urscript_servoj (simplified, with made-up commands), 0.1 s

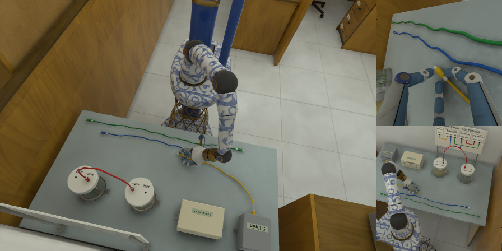R joints -29 64 -5 88 145 -65 154, 475 43 25, -15 -72 -68, 15 67 -73, 25, tips 0 -21 146, 18 10 146, -18 10 147. Torso joints 571. Base. Camera 951 82 1102, -52 -4 -85, -19 98 7
servoj([-0.5141, 1.1224, -0.0794, 1.5302, 2.5353, -1.1358, 2.6939])
rq_move(210)
set_thumb([0.000, -0.021, 0.146])
set_index([0.018, 0.010, 0.146])
set_middle([-0.018, 0.010, 0.147])
set_torso([0.571])
set_base([0.000, 0.000, 0.0000])

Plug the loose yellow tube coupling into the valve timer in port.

servoj([-0.5139, 1.1443, -0.0791, 1.5176, 2.5338, -1.1271, 2.7005])
set_thumb([0.000, -0.022, 0.146])
